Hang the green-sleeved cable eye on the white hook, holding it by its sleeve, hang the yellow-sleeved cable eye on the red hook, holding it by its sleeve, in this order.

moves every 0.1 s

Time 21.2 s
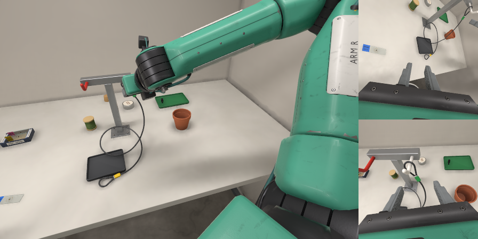C537 R466561374458560568585500553070e575499346 L394580299543562566582443500030e361603190 E458537

R551495495493501496500 L517504511490484493500
R557501501492500495500 L517505511490484492500
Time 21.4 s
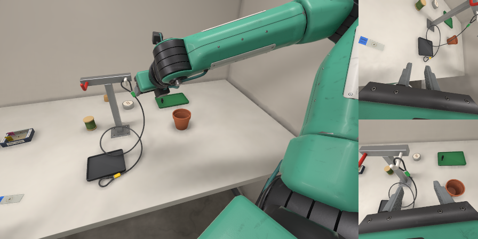C537 R477561374460565565585500552070e586503343 L397581302539565566578439513030e361602193 E458537

R558503503492500495500 L518505510490485492500
R557503503492500495500e554558492 L517505510490485493500
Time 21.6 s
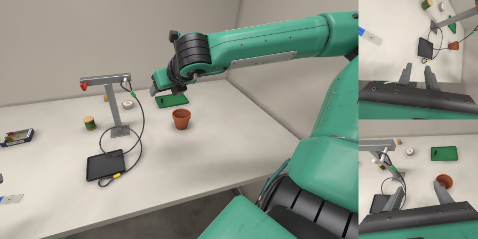C537 R488561375462570561585500553070e599513341 L400582304536567565573436526030e361602196 E458537

R555503502492501495500e546569495 L516505509490485493500
R551503502492501495500e534573498 L516505509490485493500
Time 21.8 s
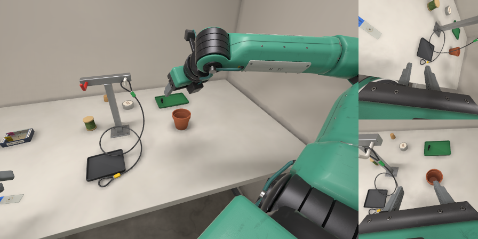C537 R499562375464574557585501552070e610527340 L404583306532570563566435539030e361601201 E458537

R545503502493500495500 L516506509490485493500
R538502501494500496500 L516505509491484493500
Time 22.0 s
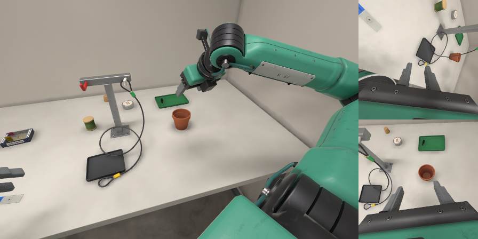C537 R508562376466577554585500553070e614544340 L407585308529574561558436550030e361601206 E458537

R532502501495500497500 L517505509490484493500
R525502500496501497500 L517505508490485493500
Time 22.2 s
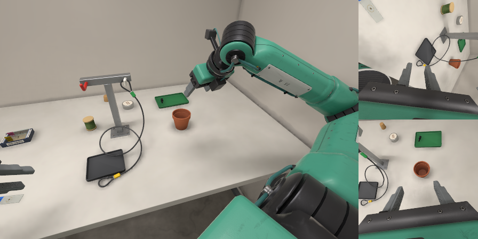C537 R514562376467579551585501553070e614560341 L411586310526576559548437561030e362600211 E458537

R519501500497501497500 L517505508490485492500
R511500499 L516505508490485492500
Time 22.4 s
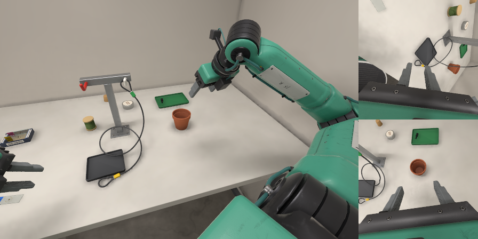C537 R517563377469581550585501553070e613568342 L414587312524579556537439570030e364600216 E458537

L516504508490485493500
R501499499 L517505508490485493500
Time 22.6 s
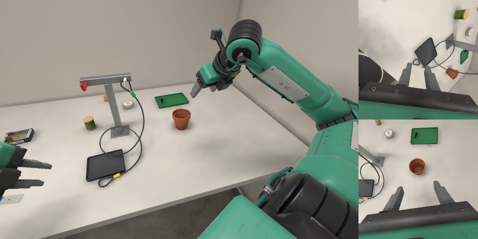C537 R518563377469581550585500552070e613569342 L418588314522582552526443578030e366599222 E458537

L517505508491484493500
L517505508491485493500
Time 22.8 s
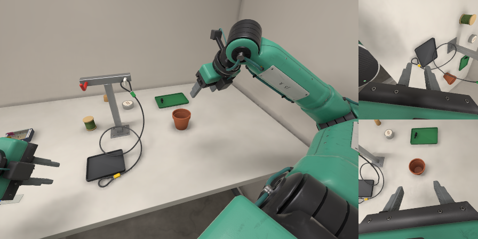C537 R518563377469581550585500552070e613569342 L421590316520585549514448584030e368599227 E458537

L517505508490485493500e509495523
L517506508490485492500e505488520
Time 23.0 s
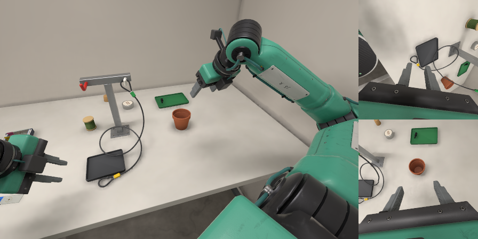C537 R518563377469581550585500552070e613569342 L425591318520587545502454589030e370598232 E458537

L517506508490485492500e506491519
L517506507490485493500e508493519
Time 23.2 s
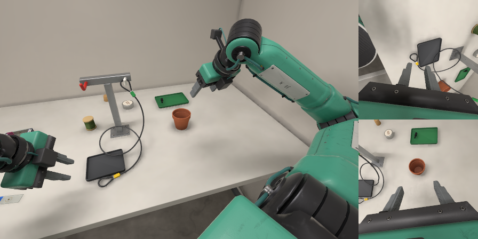C537 R518563377469581550585500552070e613568342 L428592320520589540489461591030e371596235 E458537

L517506507490485493500e505488517
L517507508491485493500e506490516
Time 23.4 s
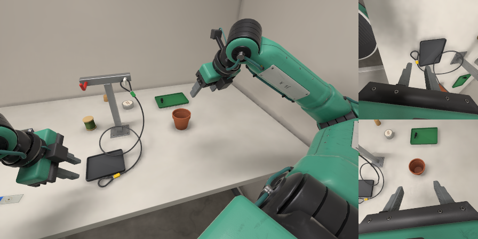C537 R518563377469581550585500552070e613568342 L432594322520591536477468592030e372593239 E458537

L516508508491485492500
L517508507490485492500
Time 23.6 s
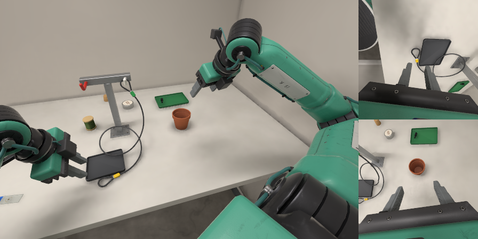C537 R518563377469581550585500552070e613568342 L435596324522592532466476591030e374593242 E458537

L516509507490485493500
L514510506491486494500
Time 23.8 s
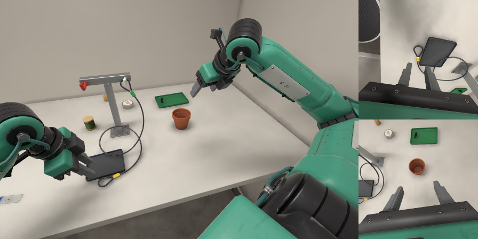C537 R518563377469581550585500552070e613568342 L438598326523593527455485588030e377594246 E458537

L512510504492487494500
L509509503493489494500
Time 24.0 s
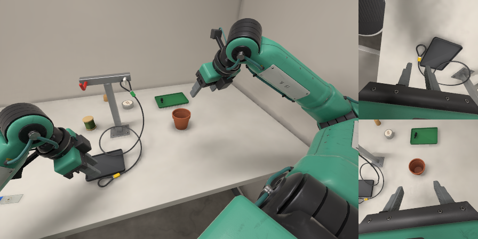C537 R518563377469581550585500552070e613568342 L441600327525594524447492584030e380595248 E458537

L506509502494491495500
L504508501496493497500
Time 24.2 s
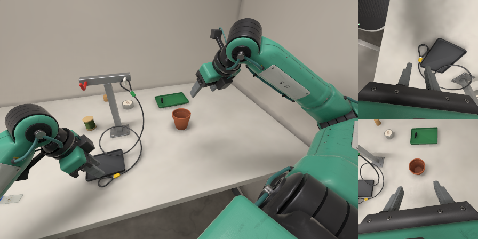C537 R518563377469581550585500552070e613568342 L442602327526594522442498581030e381597249 E458537

L503506500497495498500
hold
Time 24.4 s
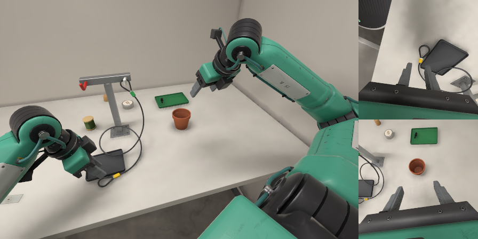C537 R518563377469581550585500552070e613568342 L443603328527594521439500579030e382597250 E458537

hold
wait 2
L500499498
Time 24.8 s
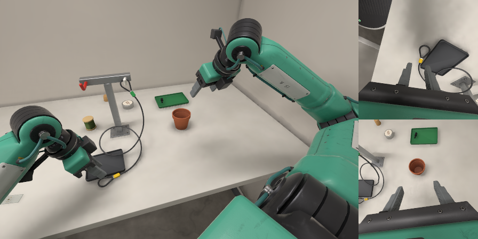C537 R518563377469581550585500552070e613568342 L443603327527594521439500579030e382598250 E458537

L500498497
R499498498
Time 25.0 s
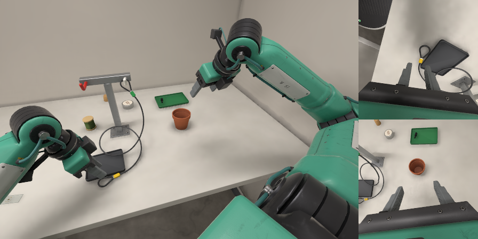C537 R518563377469581550585500552070e613568342 L443603327527594521439500579030e382598249 E458537

hold
R500499498
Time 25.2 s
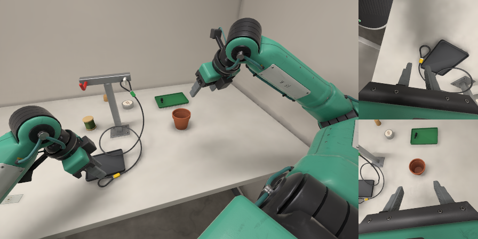C537 R518562376469581550585500552070e613567342 L443603327527594521439500579030e382598249 E458537

hold
L499500498
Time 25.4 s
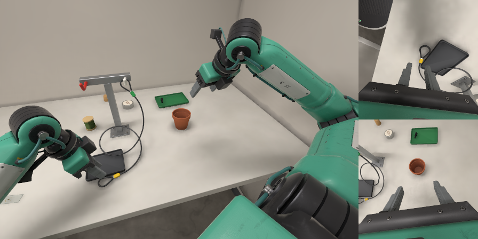C537 R518563376469581550585500552070e613568342 L443603327527594521439500579030e382598249 E458537

L496503496498501502500
L492508492496502505500
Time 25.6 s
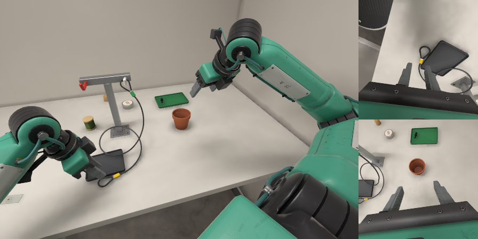C537 R518563376469581550585500552070e613568342 L442604327526595520440500580030e382597249 E458537

L488513489494504509500e492488498
L486517487493506511500e487479497
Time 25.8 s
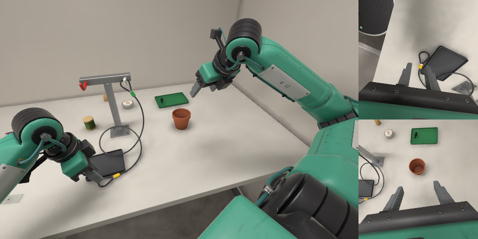C537 R518563376469581550585500552070e613568342 L440607325521597515442500581030e381596249 E458537

L486519488492506511500e486474499
L488520490493506511500e490477501
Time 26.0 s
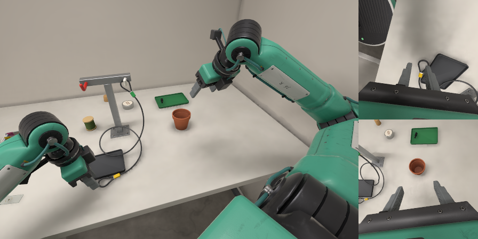C537 R518563376469581550585500552070e613568342 L437611322513599509445500584030e377591248 E458537

L491520493495505508500e495487501
L495518495497503505500
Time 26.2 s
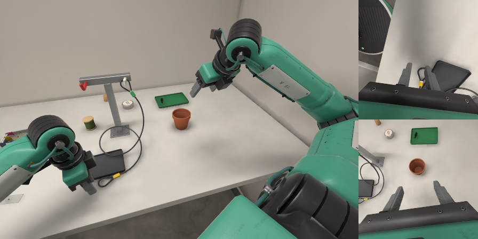C537 R518563376469581550585500552070e613568342 L435615321507600504449500586030e376587248 E458537

L499516497498501502500
L501512499
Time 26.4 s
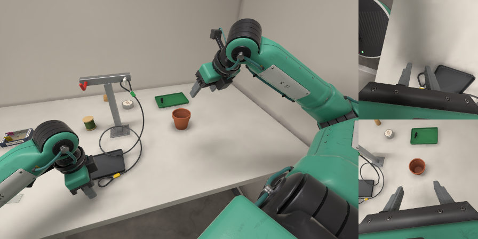C537 R518563376469581550585500552070e613568342 L434619320505600503450500586030e376588248 E458537

L501506499
hold
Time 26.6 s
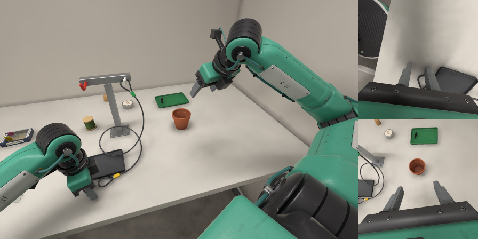C537 R518563376469581550585500552070e613568342 L435621321505600502450501586030e376589248 E458537

hold
hold
L504501501
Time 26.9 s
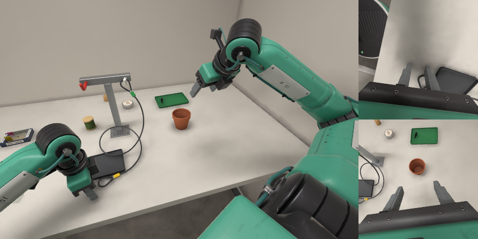C537 R518563376469581550585500552070e613568342 L435620321505600502450501586030e376589248 E458537

L509502504
L514501506
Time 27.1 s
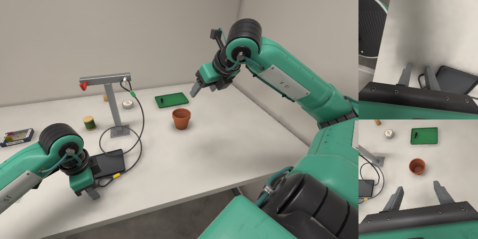C537 R518563376469581550585500552070e613568342 L436621322505600502450501586030e378589249 E458537

L516500506
L519500506
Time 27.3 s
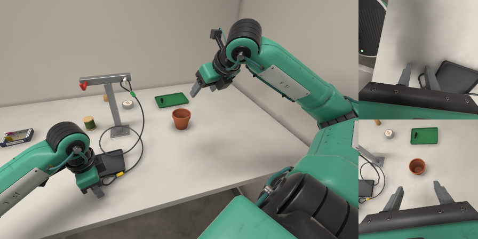C537 R518563376469581550585500552070e613568342 L440621323505600502450501586030e380589252 E458537

L519500506
L519500507501500500500
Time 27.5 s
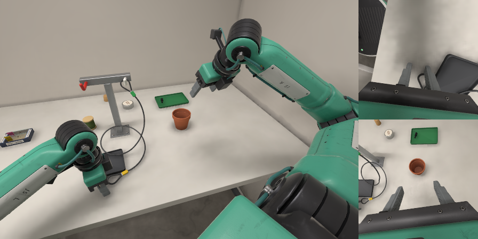C537 R518563376469581550585500552070e613568342 L443621324505600502450501586030e382589254 E458537

L517500506
L514500504
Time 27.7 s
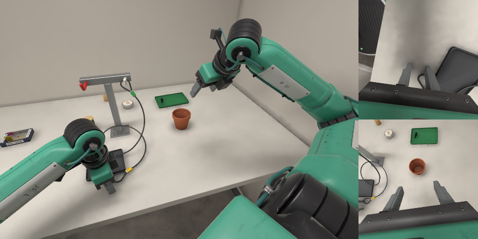C537 R518563376469581550585500552070e613568342 L447621326504600502450500586030e385589257 E458537

L510499502
L505493501
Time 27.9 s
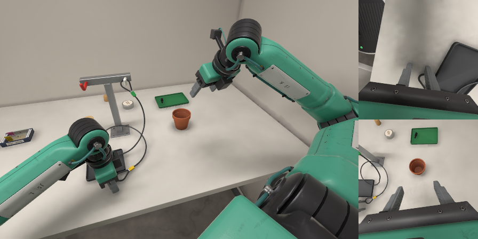C537 R518563376469581550585500552070e613568342 L449621327505600503450500587030e386589258 E458537

L501487500
R500498498 L501481502502498497500
